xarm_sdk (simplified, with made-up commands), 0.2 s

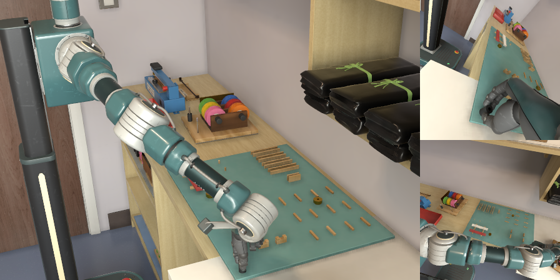R 319 -627 37, 0 1 -100, 24 97 1, 10, tips 15 33 124, 24 58 125, 6 59 125, -10 40 62, -21 39 56. Base. Camera -57 -1569 833, 28 86 -43, 94 -33 -4
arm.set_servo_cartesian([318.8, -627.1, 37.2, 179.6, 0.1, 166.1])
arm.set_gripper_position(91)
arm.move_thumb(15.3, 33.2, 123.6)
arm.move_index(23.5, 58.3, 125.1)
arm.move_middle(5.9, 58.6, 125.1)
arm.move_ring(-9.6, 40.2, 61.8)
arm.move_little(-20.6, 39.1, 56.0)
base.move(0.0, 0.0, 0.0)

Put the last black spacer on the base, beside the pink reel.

arm.set_servo_cartesian([318.9, -626.8, 38.0, 179.6, 0.1, 166.1])
arm.set_gripper_position(0)
arm.move_thumb(16.2, 40.0, 121.6)
arm.move_index(22.7, 54.2, 123.7)
arm.move_middle(5.6, 53.8, 123.2)
arm.move_ring(-9.6, 40.2, 58.9)
arm.move_little(-20.4, 39.5, 54.6)
